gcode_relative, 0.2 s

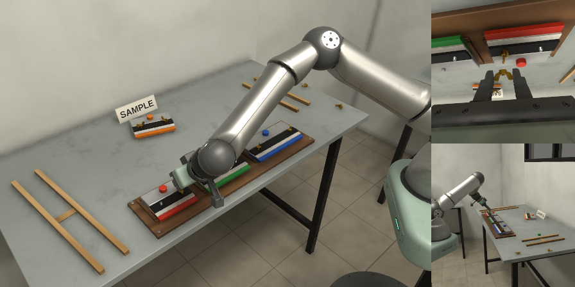R 689 106 89, 47 -45 -76, 68 73 -1, 31. Camera 481 813 768, 13 -78 -61, -99 -17 0

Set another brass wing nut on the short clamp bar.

G91 G1 X22.5 Y30.8 Z-2.4 A-3.7 B-3.9 C9.9 S0.0
